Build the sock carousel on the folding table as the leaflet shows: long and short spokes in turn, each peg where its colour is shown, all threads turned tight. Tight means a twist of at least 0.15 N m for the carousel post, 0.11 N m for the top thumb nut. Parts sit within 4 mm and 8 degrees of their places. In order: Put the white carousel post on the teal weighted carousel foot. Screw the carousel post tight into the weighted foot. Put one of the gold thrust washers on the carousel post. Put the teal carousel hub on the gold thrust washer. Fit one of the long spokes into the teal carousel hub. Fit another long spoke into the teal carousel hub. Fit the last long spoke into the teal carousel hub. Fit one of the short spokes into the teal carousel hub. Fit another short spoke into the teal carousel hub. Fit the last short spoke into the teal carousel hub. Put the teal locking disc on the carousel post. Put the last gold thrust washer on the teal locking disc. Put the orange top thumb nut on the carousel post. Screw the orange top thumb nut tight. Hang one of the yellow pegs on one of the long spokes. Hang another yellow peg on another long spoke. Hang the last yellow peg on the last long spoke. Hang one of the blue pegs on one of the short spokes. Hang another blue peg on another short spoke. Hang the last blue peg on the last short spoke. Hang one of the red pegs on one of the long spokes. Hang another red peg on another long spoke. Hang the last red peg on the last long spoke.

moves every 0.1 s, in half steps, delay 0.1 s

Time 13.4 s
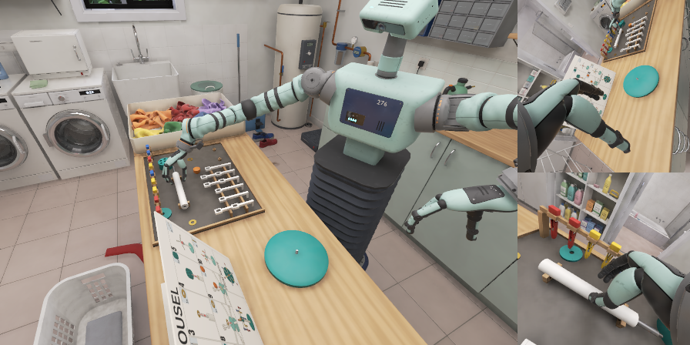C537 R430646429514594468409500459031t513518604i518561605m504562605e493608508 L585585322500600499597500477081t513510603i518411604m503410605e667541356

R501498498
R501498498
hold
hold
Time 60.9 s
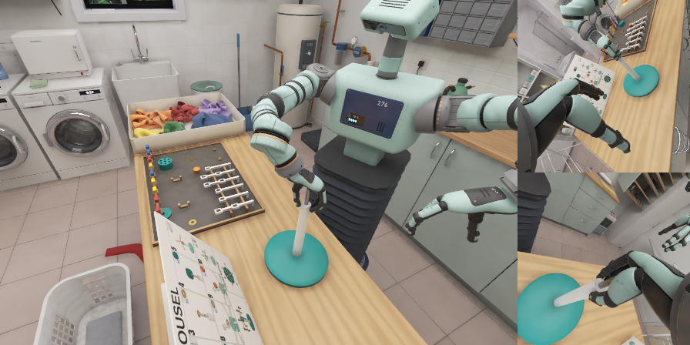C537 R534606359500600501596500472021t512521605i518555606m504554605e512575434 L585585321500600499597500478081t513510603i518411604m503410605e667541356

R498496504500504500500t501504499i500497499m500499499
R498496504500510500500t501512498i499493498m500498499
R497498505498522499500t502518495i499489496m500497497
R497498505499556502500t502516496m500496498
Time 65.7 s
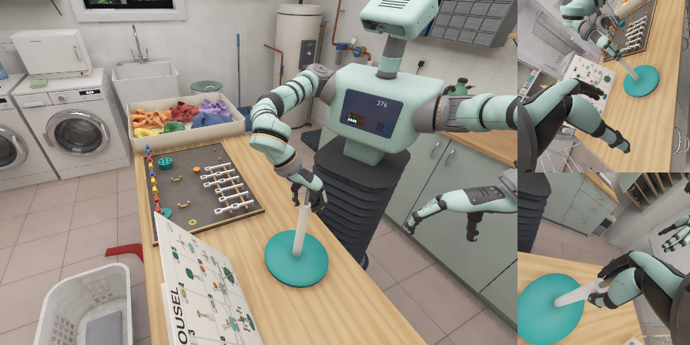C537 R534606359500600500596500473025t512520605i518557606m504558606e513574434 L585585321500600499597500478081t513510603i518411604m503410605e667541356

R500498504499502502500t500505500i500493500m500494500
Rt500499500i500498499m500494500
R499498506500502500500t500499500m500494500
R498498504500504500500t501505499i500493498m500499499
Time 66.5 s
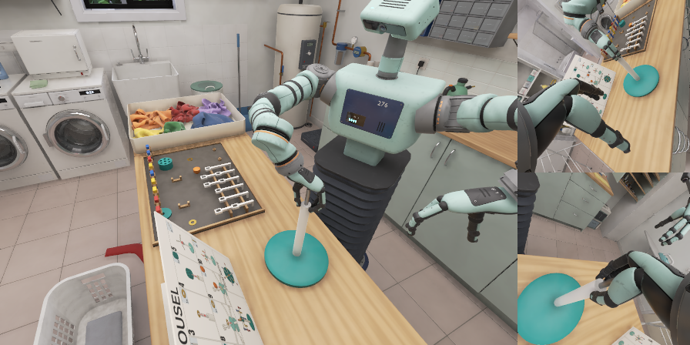C537 R534607359499600501591501458018t512522604i518553606m503553605e510575437 L585585321500600499597500478081t513510603i518411604m503410605e667541356

R498496504498606499500
R500496504498610499500
R500498504497610501500i498485495
R500498504497608501500
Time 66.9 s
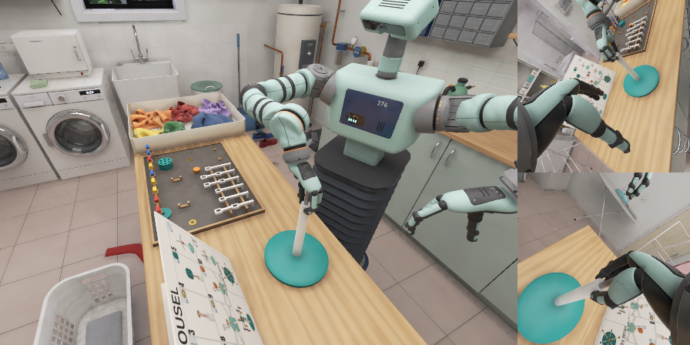C537 R534607359499600501523501403017t511523604i519553606m503553605e499569448 L585585321500600499597500478081t513510603i518411604m503410605e667541356

R500496504498608499500
R501496503498610499500
R501496503497610501500
R500496504499610502500
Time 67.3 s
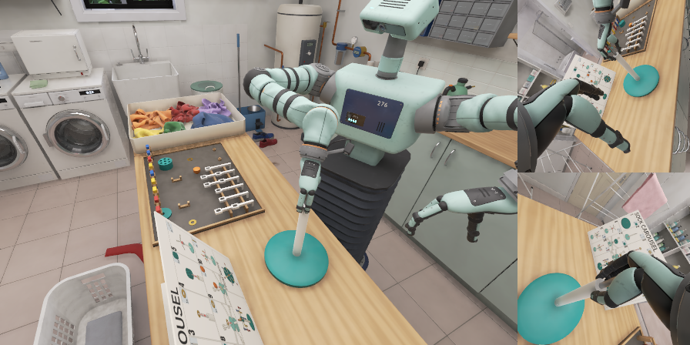C537 R534607359501600500444501417017t511523604i518553606m503553605e506557442 L585585321500600499597500478081t513510603i518411604m503410605e667541356

R498496504501610503500t505517495
R499496502501610503500
R501496503499610502500
R501496503499602502500
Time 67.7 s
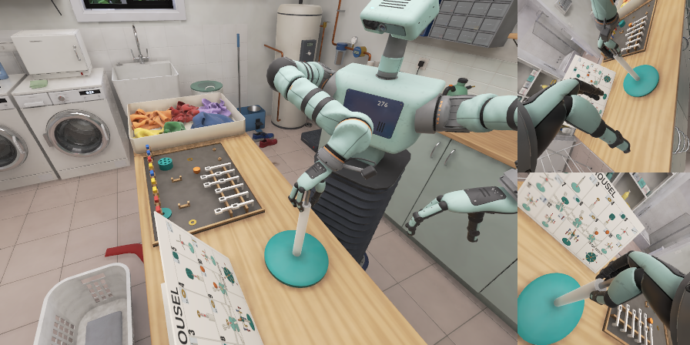C537 R533607359501600500403501476017t512523604i518553606m503552605e520549432 L585585321500600499597500478081t513510603i518411604m503410605e667541356

R501496503501564503500
hold
hold
hold
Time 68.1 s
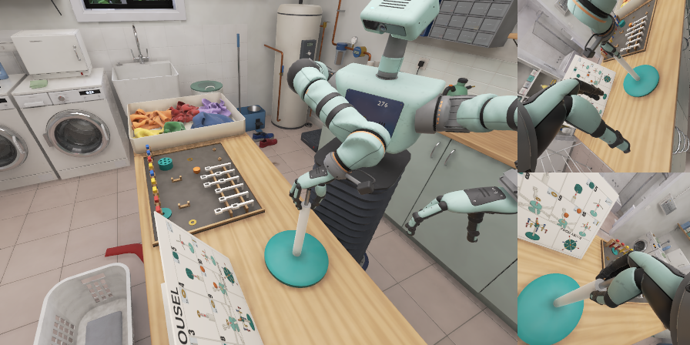C537 R533607359500600500401500514017t512523604i518553606m503552605e534548426 L585585321500600499597500478081t513510603i518411604m503410605e666541356

Rt502509498i499492498m500498499
R501496503500496500500t499500500i500499500m500500501
R501496503500488500500t500499500i500501500m500501500
R501496503498474499500t500499500i500501500m500501500
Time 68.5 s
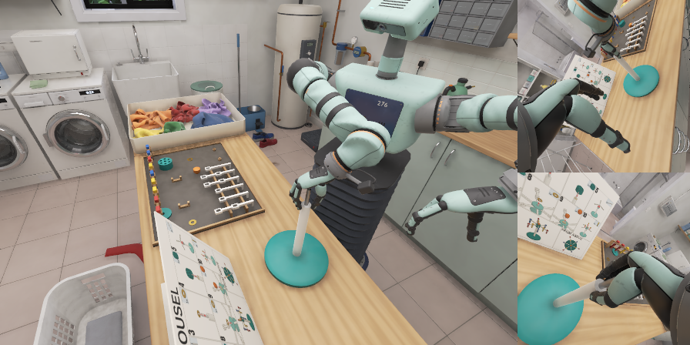C537 R533607359499600501401499511020t511521605i518554606m503554606e534548426 L585585321500600499597500478081t513510603i518411604m503410605e666541356

R502498505500442500500t500498499i500502499m500502499
R500498504500410500500t500497499i500502499m500503499e412522541
R500498504501394498500t501495500i500507499m500507499
R500496504499392497500t501498501m501506500
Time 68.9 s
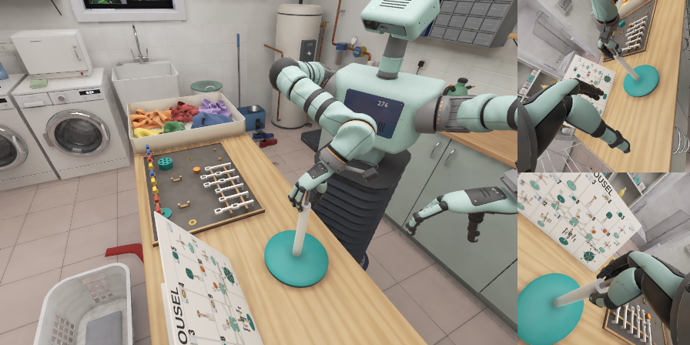C537 R534607359499600501413500450027t512518604i518558605m503558605e516551434 L585585321500600499597500478081t513510603i518411604m503410605e666541356

R500496504499392497500i500504500m501503501
R500498504500392500500i499500500m500501500
R500498504500392500500i500499500
R498498504501392498500
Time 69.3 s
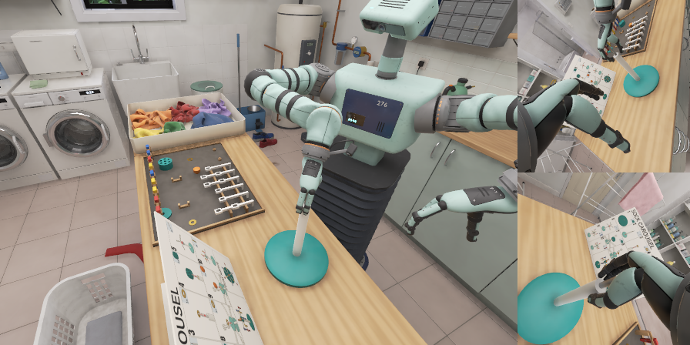C537 R534606359499600501478501403031t512517605i517561605m503561605e501563446 L585585321500600499597500478081t513510603i518411604m503410605e667541356

R498498504499392497500
R498498504499392497500
R498500504501392498500
R499500502502392496500
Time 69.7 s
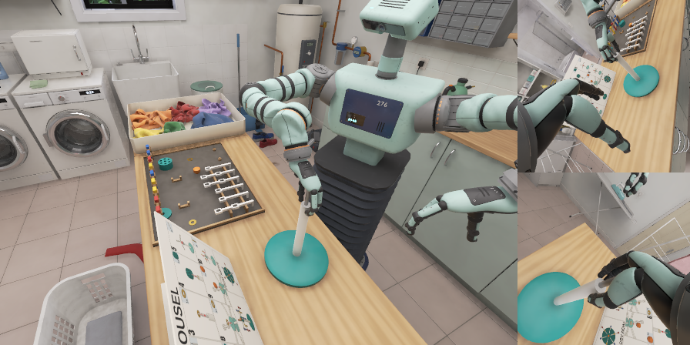C537 R533606360498600500556501417031t512517605i518561605m503561605e500574447 L585585322500600499597500478081t513510603i518411604m503410605e667541356

R501498503502392496500
R503496504501400498500
R503496504498438499500
R503498504500478500500
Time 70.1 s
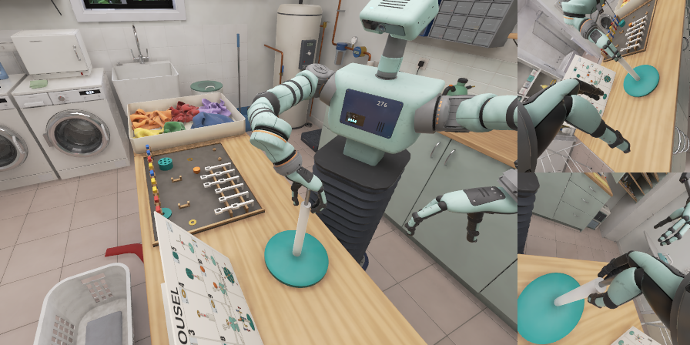C537 R533606359500600500595500468031t512517605i518561605m503561605e510575437 L585585321500600499597500478081t513510603i518411604m503410605e667541356

hold
hold
hold
hold
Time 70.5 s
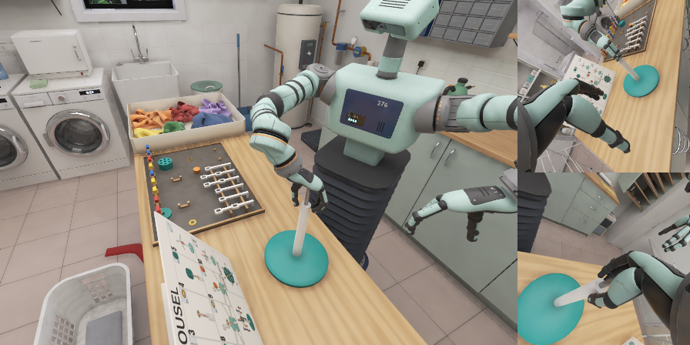C537 R533606359500600500596500472031t512517605i518561605m503561605e512574435 L585585322500600499597500478081t513510603i518411604m503410605e667541356

Rt500507500i500495500m500496501
hold
Rt500506500i500495500m500495500
Rt500501500i500495500m500494500
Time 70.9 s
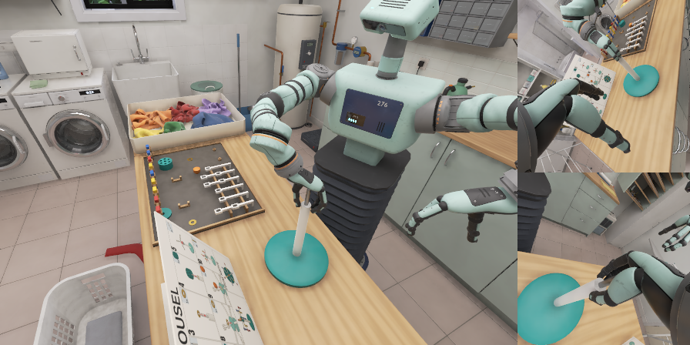C537 R533607359500600500596500472023t512522605i518557605m503558606e512574434 L585585321500600499597500478081t513510603i518411604m503410605e667541356

R500498504500502500500i500499500m500494500
R500498504500504500500m500494500
R500498504500510500500t501506498i500496499m501499499
R500498504500522500500t501513497i499492498m501498498
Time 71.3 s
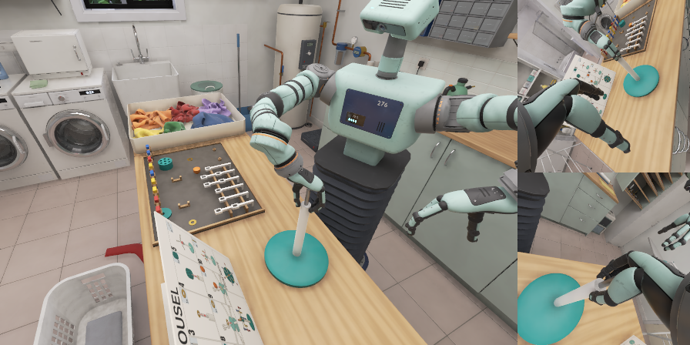C537 R534606359500600500595500470021t512521605i518556606m503553606e512574435 L585585321500600499597500478081t513510603i518411604m503410605e667541356

R500498504500556500500t502517495i499489497m501496497
R500496504499590502500t502515496i499491497
R500496504497606501500t503515495
R500496504498608499500t503517495i500489497m500494498
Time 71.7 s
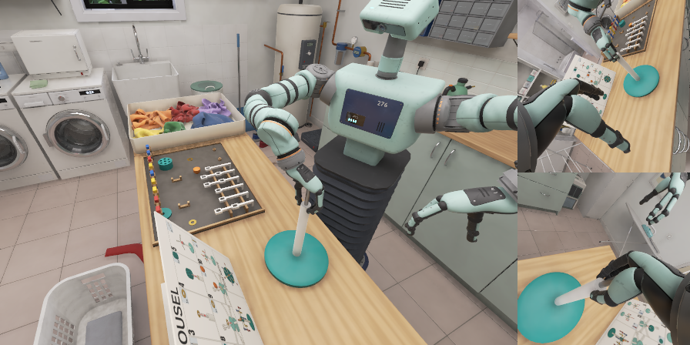C537 R533607359498600501569502427018t512523605i518555605m504554605e503575443 L585585321500600499597500478081t513510603i518411604m503410605e667541356

R501496503498608499500t503518495i500488497
R502496501498610499500t503518494i499487496m500493498
R501496503497610501500
R501496503497608501500
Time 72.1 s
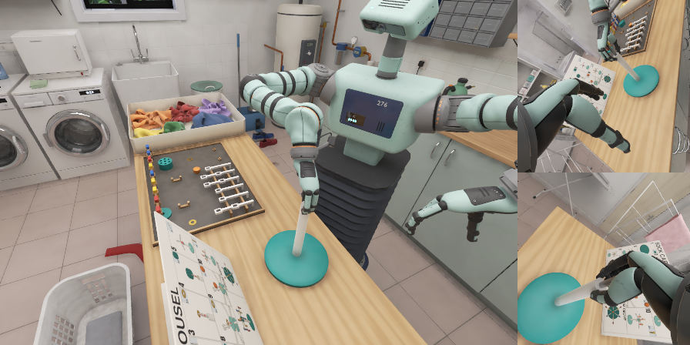C537 R534607359500600501482501402018t512524604i518555605m504554605e500562447 L585585321500600499597500478081t513510603i518411604m503410605e667541356

R499496502499608502500
R499496502499610502500
R499496502499612502500
R499496502501610503500
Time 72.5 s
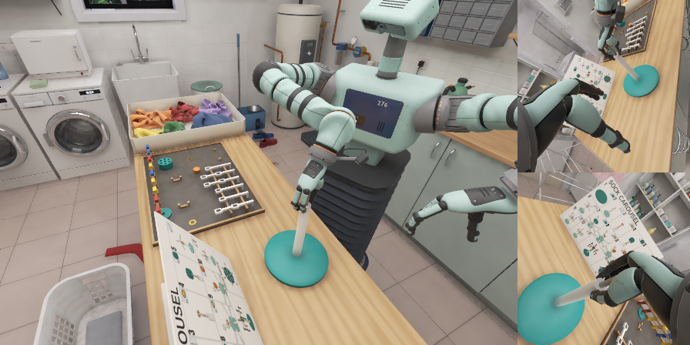C537 R534607359501600500415501447018t512524604i518554605m503553605e514551436 L585585321500600499597500478081t513510603i518411604m503410605e666541356

R499496502501610503500
R499496502501602503500
R501494503501562503500
R501494503499522502500
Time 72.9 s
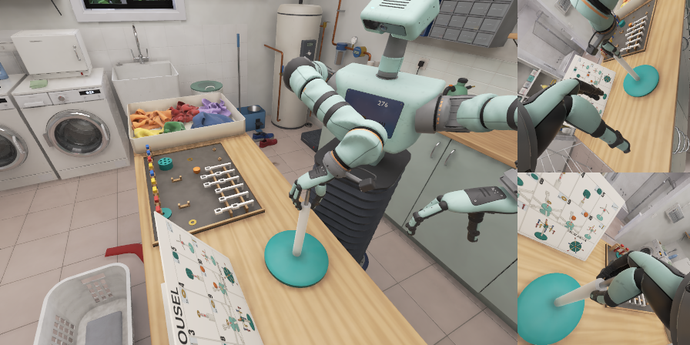C537 R534607359500600500400500509018t511524604i518554605m503553605e531548427 L585585321500600499597500478081t513510603i518411604m503410605e666541356

hold
hold
R500494504502498501500t504515496i500491497m500495498
R501496503502494501500t501505499i500497499m500498499
